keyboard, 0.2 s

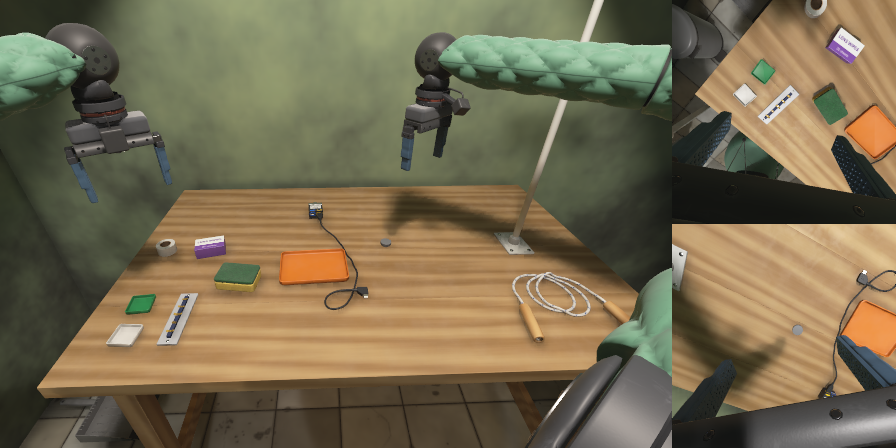R 200 292 734, 0 100 0, -76 0 -65, 110. L -369 271 547, 0 100 2, 82 -1 57, 110. Camera 1321, 0 54 84, 100 0 0

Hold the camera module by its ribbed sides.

R> a15 f9 w11 k1 q10 x38 L> d17 f9 w18 i2 e3 x40
